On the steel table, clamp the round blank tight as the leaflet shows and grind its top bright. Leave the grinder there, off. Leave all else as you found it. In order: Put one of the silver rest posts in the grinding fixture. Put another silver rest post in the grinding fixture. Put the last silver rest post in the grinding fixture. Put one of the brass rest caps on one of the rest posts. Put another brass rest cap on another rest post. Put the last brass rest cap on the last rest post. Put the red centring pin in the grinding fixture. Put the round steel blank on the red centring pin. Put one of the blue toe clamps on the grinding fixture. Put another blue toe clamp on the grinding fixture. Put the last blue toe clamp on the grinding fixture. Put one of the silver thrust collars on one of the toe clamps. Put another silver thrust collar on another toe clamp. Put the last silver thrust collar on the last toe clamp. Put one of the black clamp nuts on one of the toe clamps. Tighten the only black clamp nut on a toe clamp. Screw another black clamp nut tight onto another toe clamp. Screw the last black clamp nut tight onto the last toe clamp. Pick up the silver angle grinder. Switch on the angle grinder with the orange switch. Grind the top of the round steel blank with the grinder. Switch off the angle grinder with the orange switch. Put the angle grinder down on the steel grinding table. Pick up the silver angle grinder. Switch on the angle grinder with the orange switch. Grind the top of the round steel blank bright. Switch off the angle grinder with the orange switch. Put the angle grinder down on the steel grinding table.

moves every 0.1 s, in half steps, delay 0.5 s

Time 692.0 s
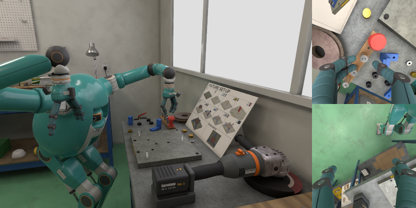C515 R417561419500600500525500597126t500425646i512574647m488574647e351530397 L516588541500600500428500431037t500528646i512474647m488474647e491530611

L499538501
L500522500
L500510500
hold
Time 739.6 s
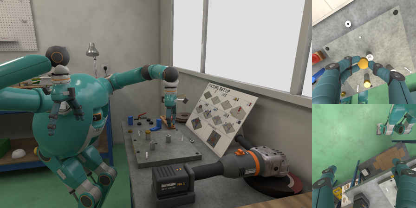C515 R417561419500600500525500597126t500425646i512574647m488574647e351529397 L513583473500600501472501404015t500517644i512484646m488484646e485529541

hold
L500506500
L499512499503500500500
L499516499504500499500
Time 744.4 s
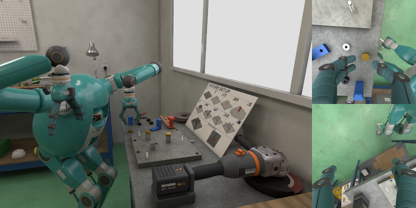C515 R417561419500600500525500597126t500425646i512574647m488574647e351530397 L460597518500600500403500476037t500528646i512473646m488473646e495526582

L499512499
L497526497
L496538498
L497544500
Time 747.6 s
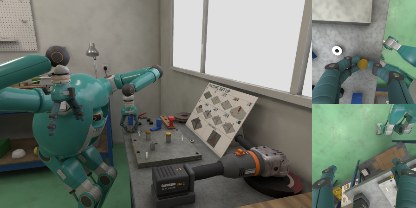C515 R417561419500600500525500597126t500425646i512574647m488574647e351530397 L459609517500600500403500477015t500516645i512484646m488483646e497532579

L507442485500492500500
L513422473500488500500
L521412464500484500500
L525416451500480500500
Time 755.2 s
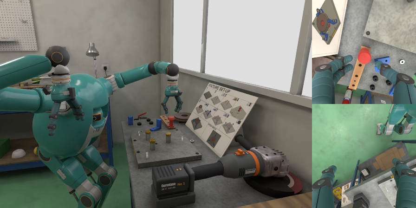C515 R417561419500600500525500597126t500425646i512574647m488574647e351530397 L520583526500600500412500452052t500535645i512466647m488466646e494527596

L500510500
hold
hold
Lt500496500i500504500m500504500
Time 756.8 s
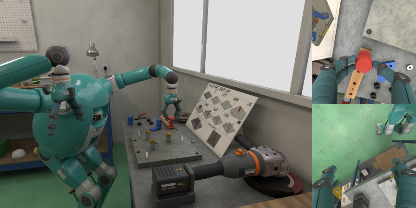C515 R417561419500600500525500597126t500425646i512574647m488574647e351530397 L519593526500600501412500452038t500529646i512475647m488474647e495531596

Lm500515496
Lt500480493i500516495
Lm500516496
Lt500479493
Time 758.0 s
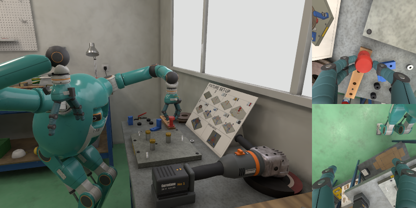C515 R417561419500600500525500597126t500425646i512574647m488574647e351530397 L519593526500600501412501452033t500527645i512477646m488476646e495531596

L492436480500504500500e493468481
L487420463500506500500e492460466
L480418447500508500500e493460449
L474436426500510500500
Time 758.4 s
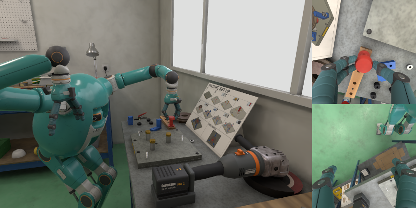C515 R417561419500600500525500597126t500425646i512574647m488574647e351530397 L519593526500600501412500452033t500526645i512477646m488476646e495531596

L466462411500512500500
L463482400500512500500
L460494394500512500500
L459500393499512499500
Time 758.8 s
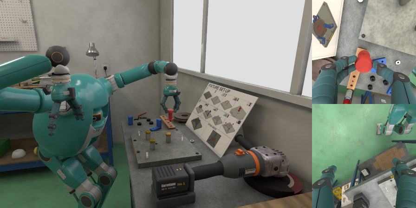C515 R417561419500600500525500597126t500425646i512574647m488574647e351530397 L517576519500600500410500456033t500526645i512477646m488476646e494523589

L460500394499512499500
L464510404500512500500e470504407
L468524414500512500500
L475540433499510499500
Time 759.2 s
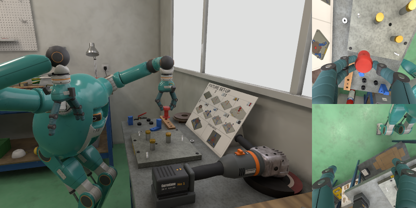C515 R417561419500600500525500597126t500425646i512574647m488574647e351530397 L510571501500600501407500463033t500526645i512477646m488476646e493521575

L480552450499506499500
L488542467499504499500
L493524479
L496510490500502500500
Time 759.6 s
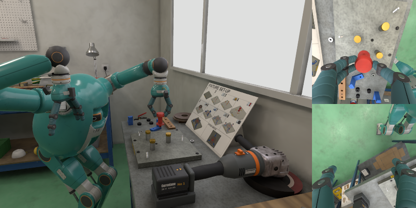C515 R417561419500600500525500597126t500425646i512574647m488574647e351530397 L502573478500600501404500471033t500526645i512477646m488476646e488522553

L499504499
L500500500
hold
hold
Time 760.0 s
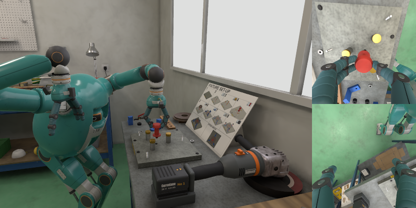C515 R417561419500600500525500597126t500425646i512574647m488574647e351530397 L498583468501600501403501476033t500526645i512477646m488476646e485528541

L500502500
L500506500
L500510500
L499510499
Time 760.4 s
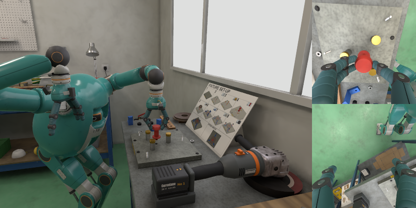C515 R417561419500600500525500597126t500425646i512574647m488574647e351530397 L498584467500600501403501477033t500526645i512477646m488476646e484529540

L499514499
L499516499
L500518500
L499520501
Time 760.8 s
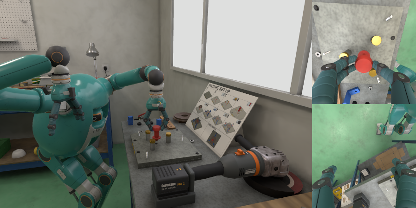C515 R417561419500600500525500597126t500425646i512574647m488574647e351530397 L498585467500600501403501477033t500526645i512477646m488476646e484529540

L499520501
L500516500
L500508500
L500504500
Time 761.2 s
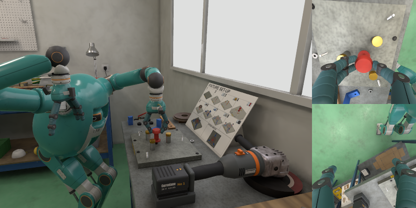C515 R417561419500600500525500597126t500425646i512574647m488574647e351530397 L498589467500600501403501477033t500526645i512477646m488476646e485531540

hold
hold
hold
hold
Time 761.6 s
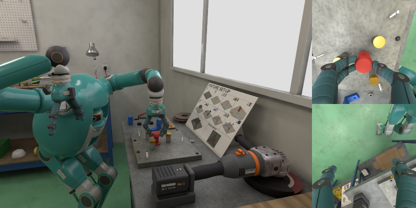C515 R417561419500600500525500597126t500425646i512574647m488574647e351530397 L498592467501600501403501477033t500526645i512477646m488476646e485533540

R501502499
R503504500501498499500
R503504500e502510496
R503504500503498500500e506510494
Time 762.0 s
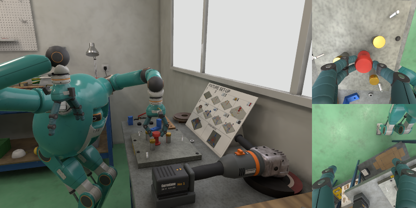C515 R417561419500600500525500597126t500425646i512574647m488574647e351530397 L498592467501600501403501477033t500526645i512477646m488476646e485533540

R504506499504496499500e504510496
R506508500504496499500e503514494
R506508500504494499500e506514494
R506508500504494499500e509514495
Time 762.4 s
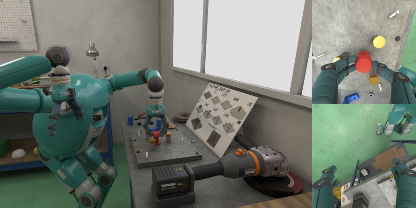C515 R417562419500600501524499597126t500425646i512574647m488574647e351531397 L498592467501600501403501477033t500526645i512477646m488476646e485533540

R508508500504494499500e507516493
R510510502504492499500e512518492
R510512502507492499500e512520492
R513512502507492499500e513522490
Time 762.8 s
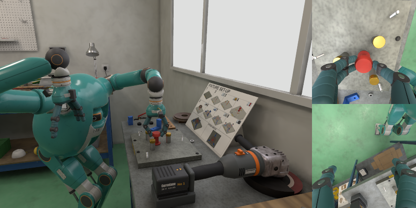C515 R418563419501600503521497598126t500425646i512574647m488574647e351533396 L498592467501600501403501477033t500526645i512477646m488476646e485533540

R513512502506490497500e514520492
R514512503506490497500e514520492
R515512505506490497500e517520492
R517512506504488499500e521520491
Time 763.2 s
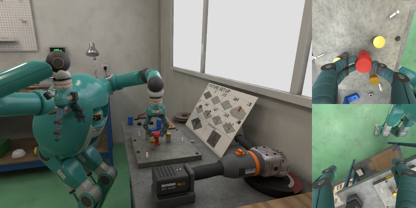C515 R420565420502600507516493598126t500425646i512574647m488574647e353536394 L498592467501600501403501477033t500526645i512477646m488476646e485533540

R518512505504486499500e521520491
R521512505506486497500e523516492
R520512506506486497500e523518492
R521512508504486499500e528516492
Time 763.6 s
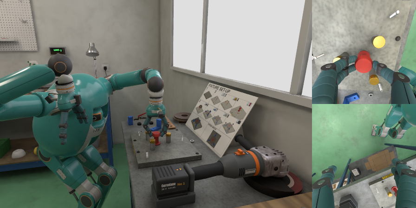C515 R423568420502599513508487599126t500425646i512574647m488574647e357542392 L498592467501600501403501477033t500526645i512477646m488476646e485533540

R522510509504486499500e531516492
R524508508504484499500e531514492
R524508508501484499500e530508494
R525506509501484499500e533508494
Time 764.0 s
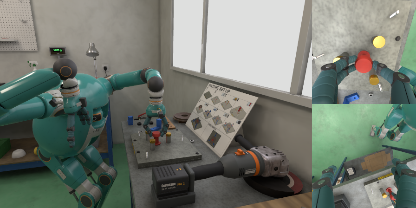C515 R426570422502599516498484599126t500425646i512574647m488574647e361545391 L498592467501600501403501477033t500526645i512477646m488476646e485533540

R525504509501484499500e530508494
R525504506500484497500e530502497
R524504508499484499500e530500497
R525500509499484499500e530498497
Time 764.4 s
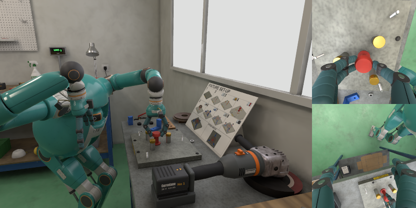C515 R431572424501598520487481597126t500425646i512574647m488574647e367548389 L498592467501600501403501477033t500526645i512477646m488476646e485533540

R525498506499484499500e531496498
R524498505499484499500e533494499
R524496505496484498500e530490499
R523496503496486498500e528490501
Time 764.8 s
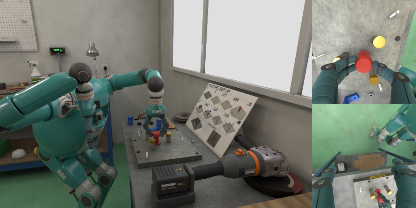C515 R437573425500598520475481595126t500425646i512574647m488574647e374549388 L498592467501600501403501477033t500526645i512477646m488476646e485533540

R520494503496488498500e523490501
R520492501496488498500e521484502
R520490501496488498500e523482503
R518490499496488498500e518486502
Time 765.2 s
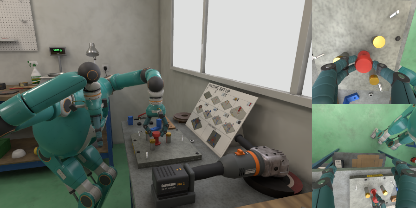C515 R442573427498598518463482591126t500425646i512574647m488574647e381548387 L498592467501600501403501477033t500526645i512477646m488476646e485533540

R517490498496488498500e517484503
R516490496493490498500e514482503
R513488496493492498500e511482503
R511486495496492498500e506482503
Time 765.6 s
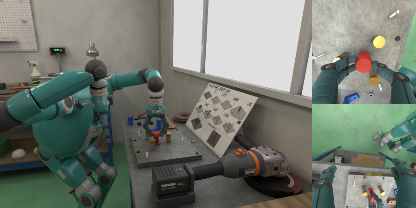C515 R446571427497599515454486588126t500425646i512574647m488574647e387544388 L498592467501600501403501477033t500526645i512477646m488476646e485533540

R510488493496492498500e504480504
R510488493496494498500e504480504
R509486492496494498500e504482504
R506486492496494498500e501482504
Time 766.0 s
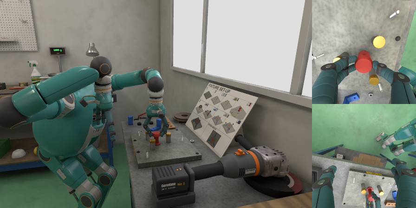C515 R450569427497600509446490584126t500425646i512574647m488574647e391540389 L498592467501600501403501477033t500526645i512477646m488476646e485533540

R506488492496496498500e501484504
R506488492496496498500e498482504
R505488490497496500500e498484504
R503488492497496500500e497486503
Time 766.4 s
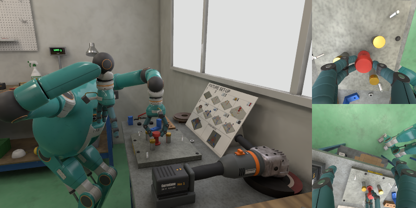C515 R452566425497600506441493581126t500425646i512574647m488574647e392536389 L498592467501600501403501477033t500526645i512477646m488476646e485533540

R502490490496496498500e497490503
R502490490e494490503
R500490492499498499500e494490503
R502492493e493492501
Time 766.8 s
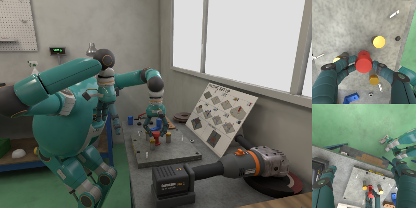C515 R453563423498600503439496579126t500425646i512574647m488574647e392533390 L498592467501600501403501477033t500526645i512477646m488476646e485533540

R502494493499498499500e496494501
R500494494499496499500e496496501
R499494493e496496501
R499494493e496496501
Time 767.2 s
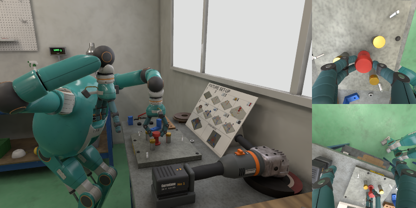C515 R454561421499600501437498578126t500425646i512574647m488574647e392530391 L498592467501600501403501477033t500526645i512477646m488476646e485533540

R500494494e497492503
R500496497500498500500
R500496497
R499498496
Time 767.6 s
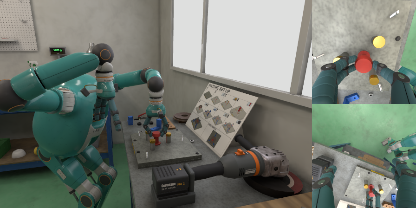C515 R454559420500600501435499576126t500425646i512574647m488574647e391529391 L498592467501600501403501477033t500526645i512477646m488476646e485533540

R500498497499500499500
hold
R501500499
hold
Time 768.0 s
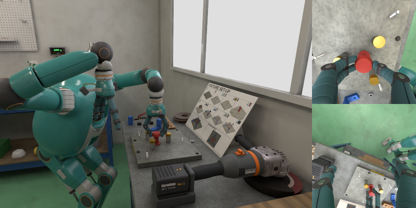C515 R454558419500600501435499576126t500425646i512574647m488574647e390528391 L498592467501600501403501477033t500526645i512477646m488476646e485533540

Lt500475490i500519494
hold
hold
L500506500t500483495i500513497m500514496
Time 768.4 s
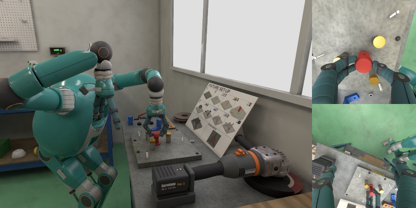C515 R454558418500600500435500576126t500425646i512574647m488574647e390528391 L498592467501600501403501477033t500526645i512477646m488476646e485533540

Lt500496499i500503499m500503499
Lt500501500i500499500m500499500
Lt500502500i500498500m500498500
R500500500 Lt500503500i500497500m500497500
